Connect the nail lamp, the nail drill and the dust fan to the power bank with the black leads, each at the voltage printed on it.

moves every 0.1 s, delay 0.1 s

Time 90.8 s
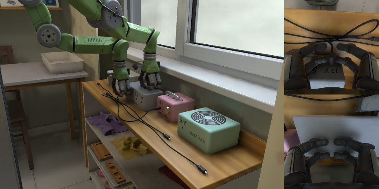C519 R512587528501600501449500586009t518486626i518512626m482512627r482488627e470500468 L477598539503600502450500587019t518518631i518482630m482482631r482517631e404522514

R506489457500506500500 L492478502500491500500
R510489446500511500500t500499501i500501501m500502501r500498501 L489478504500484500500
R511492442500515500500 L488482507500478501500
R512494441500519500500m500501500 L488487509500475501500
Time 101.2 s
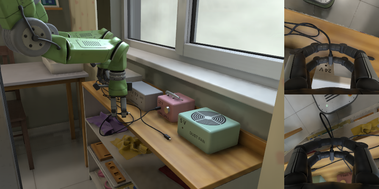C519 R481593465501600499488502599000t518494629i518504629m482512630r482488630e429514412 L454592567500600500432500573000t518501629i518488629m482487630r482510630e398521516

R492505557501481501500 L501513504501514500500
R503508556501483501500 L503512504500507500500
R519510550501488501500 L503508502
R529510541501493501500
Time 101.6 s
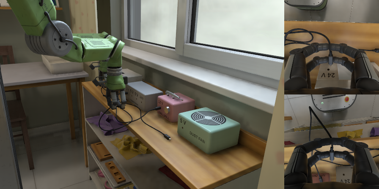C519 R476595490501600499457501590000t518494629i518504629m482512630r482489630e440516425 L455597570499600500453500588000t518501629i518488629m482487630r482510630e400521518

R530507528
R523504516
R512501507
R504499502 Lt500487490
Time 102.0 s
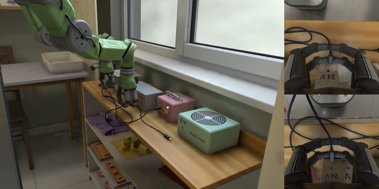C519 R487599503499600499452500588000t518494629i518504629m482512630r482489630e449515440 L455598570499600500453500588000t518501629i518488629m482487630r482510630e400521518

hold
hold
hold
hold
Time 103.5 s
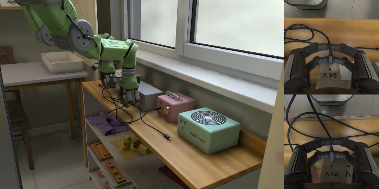C519 R488599504500600500452500588000t518494629i518504629m482512630r482489630e449515441 L457598569499600500453500588000t518500629i518487630m482487630r482510630e401521519

L507499503
L508499503
L508499504t500487490
L508499503500499500500
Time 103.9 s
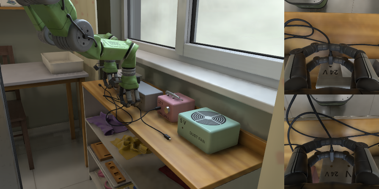C519 R488599504500600500452500588000t518494629i518504629m482512630r482489630e449515441 L460598571499600500453500588000t518500629i518487630m482487630r482510630e404521521

L510498503500497500500
L512498503500496499500
L512498505501496499500
L511497505
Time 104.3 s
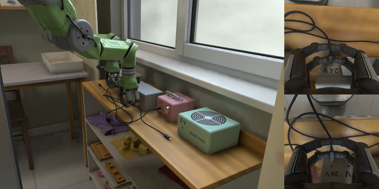C519 R488599504500600500452500588000t518494629i518504629m482512630r482489630e449515441 L464598572500600499450500587000t518500629i518487630m482487630r482509630e407520523

L510495506
L510496507
L508498505r500476482
L507498504
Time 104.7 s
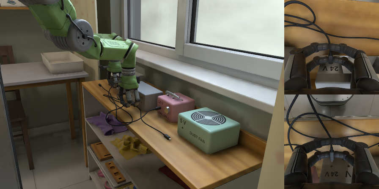C519 R488599504500600500452500588000t518494629i518504629m482512630r482489630e449515441 L466598573499600499448500585000t518500629i518487630m482487630r482510631e409519525

hold
hold
Ri500478483 L502499501500500500500
L499499499m500525483r500476482
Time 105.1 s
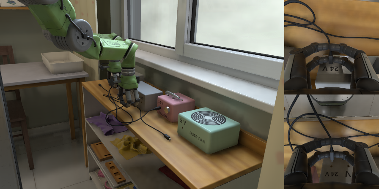C519 R488599503500600500452500588000t518494629i518504629m482512630r482489630e450515441 L466598573500600500448500585000t518500629i518487630m482487630r482510631e409519525

L498499499t500493494i500516490m500519488r500483488
Lt500506499i500506497m500507496r500496496
Lt500515502i500497501m500498500r500506500
R499499498 Lt500516502i500495501m500496500r500507500
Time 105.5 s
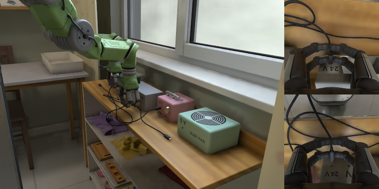C519 R489599504500600500452500588000t518494629i518504629m482512630r482489630e450515441 L466598573500600500448500585000t518502629i518488630m482487630r482510630e408520524

Lt500512502i500493501r500507500
Lt500504500m500497500r500504500
Li500499500m500499500r500501500
L499498498t500501500i500499500m500499500r500501500
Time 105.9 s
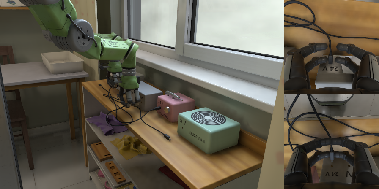C519 R489599503500600500452500588000t518494629i518504629m482512630r482489630e449515440 L466598573500600500448500585019t518518631i518483630m482483630r482517630e408520524

L498490497t500501500
L498481494
L506472484
L515468473500501500500
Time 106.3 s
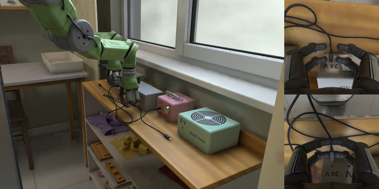C519 R489599503500600500452500588000t518494629i518504629m482512630r482489630e449515440 L465594572500600500448500585020t518518630i518482630m482482631r482518630e407520523

L527470466
L536475463500502500500
L543482461
L545487463499502500500
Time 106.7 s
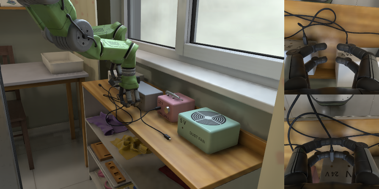C519 R488599503500600500452500588000t518494629i518504629m482512630r482489630e449515440 L475583560500600501449499586020t518518630i518482630m482482631r482518630e409519520

L548491465499502500500
L548495467499502500500
L548499471
L545504477500501499500
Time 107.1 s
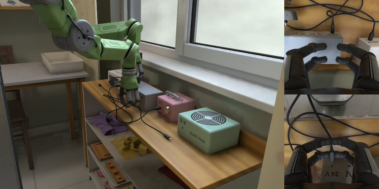C519 R489599503500600500452500588000t518494629i518504629m482512630r482489630e449515440 L494579545499600500452499588020t518518630i518482630m482482631r482518630e421515520

L531511486
L515517494
L503517499
L499514500
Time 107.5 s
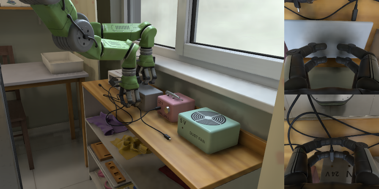C519 R489599503500600500452500588000t518494629i518504629m482512630r482489630e449515440 L507583539499600501452499588020t518518630i518482630m482482631r482518630e434510520

L499512501
L498514500
L498515500r500500501
hold
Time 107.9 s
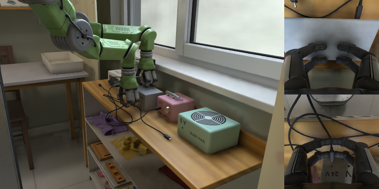C519 R488598503500600500452500588000t518494629i518504629m482512630r482489630e449515440 L508586539501600501452500588020t518519629i518482629m482483629r482518629e435510520

Lt500497501i500503500m500503500r500496500
L497514501t500494499i500508498m500508497r500491497
Lt500491498i500512496m500512495r500487495
Li500511496
